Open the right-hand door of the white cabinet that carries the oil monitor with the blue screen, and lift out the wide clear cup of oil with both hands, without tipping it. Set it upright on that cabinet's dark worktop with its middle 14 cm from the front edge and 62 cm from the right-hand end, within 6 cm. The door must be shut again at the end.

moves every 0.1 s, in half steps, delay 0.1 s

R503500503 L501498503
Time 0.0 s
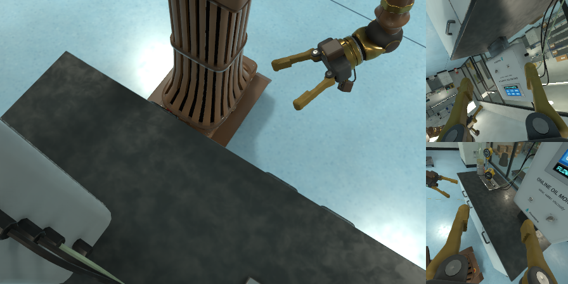C568 R458608391532546417406507467100e394577498 L545660349413535466529480406100e582568387

R504504502501500498500
R503514499504500495494
R502534494511500489500
R500552489518502482493
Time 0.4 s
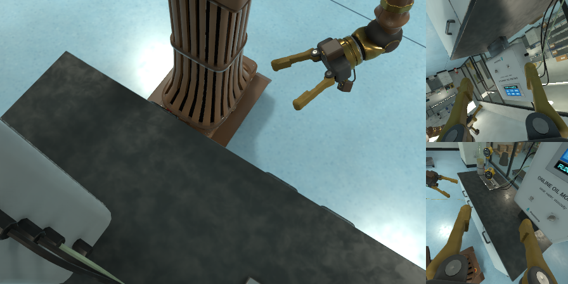C568 R458610390533547418406509467094e394577497 L545660349413535466529480406100e582568387

R500570485523502475500
R499586480529502471494
R498596480531502467500
R498600478533502468493
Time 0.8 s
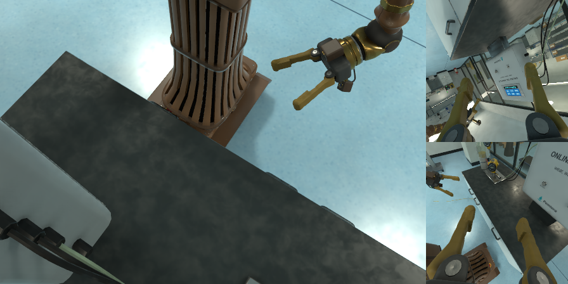C568 R457623387540553425409528471082e392581492 L545660349413535466529480406100e582568387

R498600480533504468500
R498598478531504467494
R501594481530506465500
R504588484527510466496
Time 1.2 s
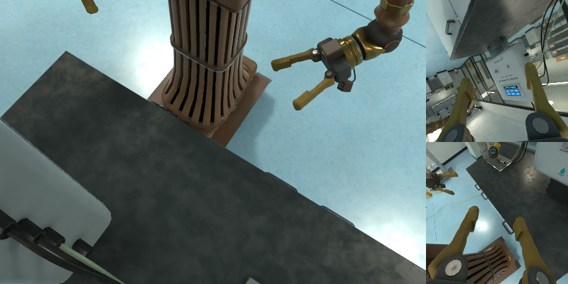C568 R456640382550558436416551480069e388591483 L545660349413535466529480406100e582568387

R513578490523514466500
R521570496516520466496
R532562502513522469500
R539554510509522471500
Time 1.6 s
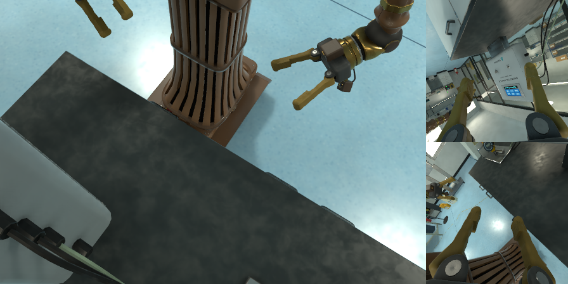C568 R457654380557555439429570496061e386600476 L545660349413536466529480406100e582568387

R537544511507522473496e576416430
R530542510506526474500e580436425
R529550509508530471496e552494426
R523554507509532467500
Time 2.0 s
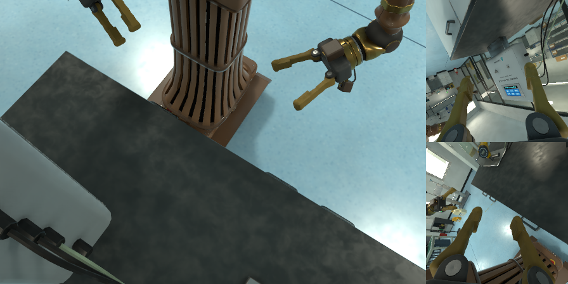C568 R461661380557549434440579507057e400583467 L546660349413535466529480406100e582568387

R522556505507534466496
R524556503507534466500
R526556504507534466496
R526556504509532467500
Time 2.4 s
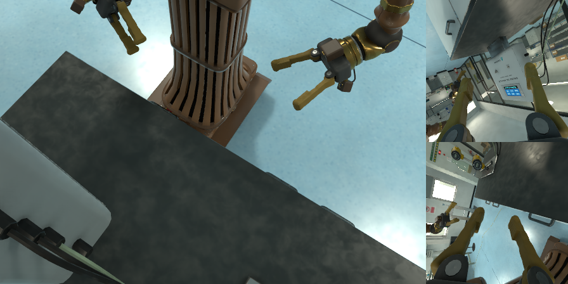C568 R464671380552541425460589521049e406586455 L545660349413535466529480406100e582568387

R526554506509532467496
R527554507507532466500
R527554507508532464496
R526556504508532464500
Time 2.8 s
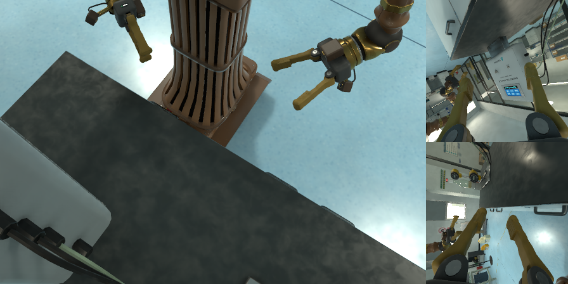C568 R469683381543535417487594533039e407599446 L545660349413535466529480406100e582568387

R526556504507532466500
R526552506507528468500
R523544507507526473497
R517534505505520478500
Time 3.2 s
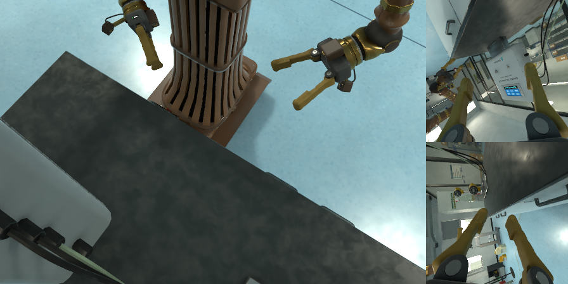C568 R473693381534532411513592538035e407617441 L545660349413536466529480406100e582568387

R514524503504514484500
R507514503501508492500
hold
hold
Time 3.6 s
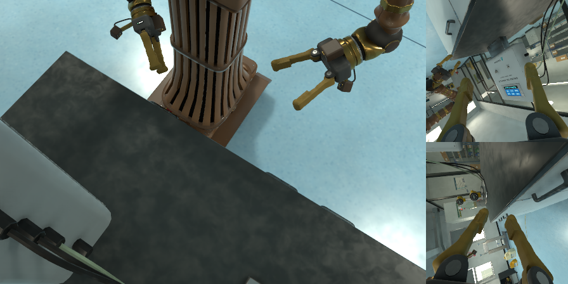C568 R475697381529531409525589538034e408626439 L545660349413535466529480406100e582568387

hold
hold
hold
R505496504
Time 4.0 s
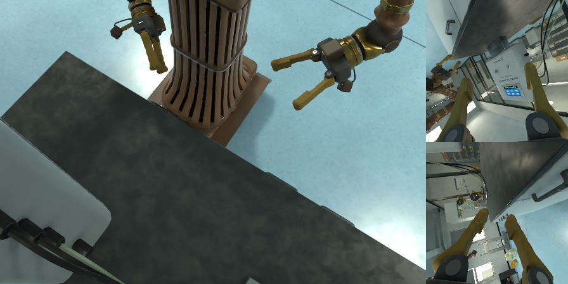C568 R475697381529531409525589538034e408626439 L545660349413535466529480406100e582568387

R507496505
hold
hold
hold
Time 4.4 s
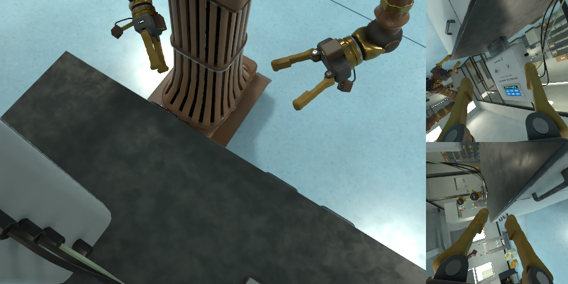C568 R475697382529531409525589538034e408626439 L545660349413535466529480406100e582568387

R501500503 L503500503
R501508503e497506503 L503508503e490518487
R501522503e497520503 L503522503e490530487
R503538503e497536503 L503538503e490546487
